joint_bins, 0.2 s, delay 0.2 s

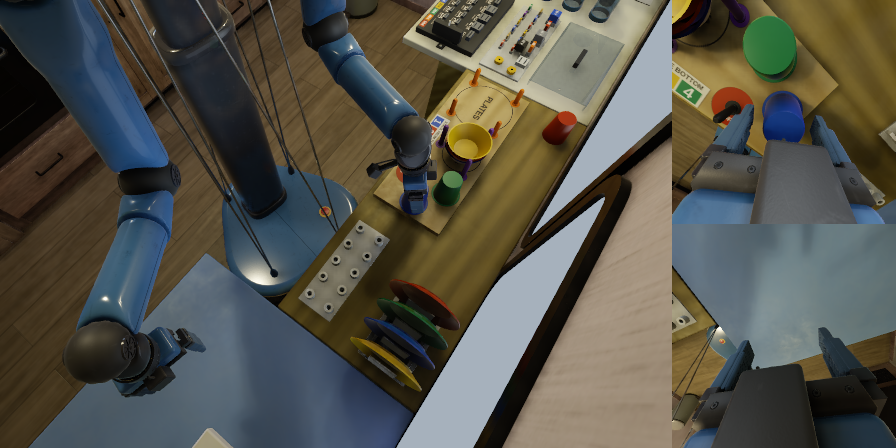R joints 34 7 107 0 -113 -34, 399 -432 943, 0 0 -100, 0 -100 0, 94. L joints -10 -7 101 -9 -87 54, 417 193 831, 15 14 -98, 70 -72 0, 82. Torso joints 766. Base. Camera 644 -232 1671, -32 24 -91, 66 75 -3

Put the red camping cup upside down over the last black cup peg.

128 128 128 128 128 128 255 130 128 151 128 106 122 222 128 128 128 128
